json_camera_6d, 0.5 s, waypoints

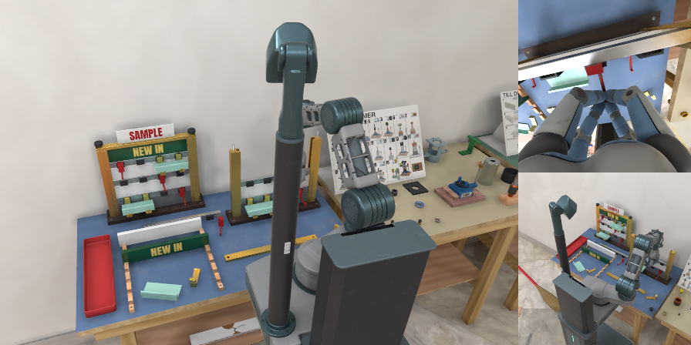R 118 47 1608, -2 89 45, 78 30 -55, 3, tips 0 -10 158, 12 0 158, 0 12 158, -10 0 158. Base. Camera 1096, 2 -83 -55
{"arm": {"position": [0.118, 0.047, 1.608], "rotation": [0.626, -0.343, 0.700, 0.780, 0.299, -0.550], "gripper": 0.003, "thumb": [0.000, -0.010, 0.158], "index": [0.012, 0.000, 0.158], "middle": [0.000, 0.012, 0.158], "ring": [-0.010, 0.000, 0.158]}, "base": [0.000, 0.000, 0.000]}

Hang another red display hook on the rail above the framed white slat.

{"arm": {"position": [0.117, 0.058, 1.615], "rotation": [0.625, -0.374, 0.685, 0.779, 0.348, -0.521], "gripper": 0.000, "thumb": [0.000, 0.002, 0.152], "index": [-0.002, 0.000, 0.151], "middle": [0.000, -0.005, 0.149], "ring": [0.004, 0.000, 0.150]}, "base": [0.000, 0.000, 0.001]}
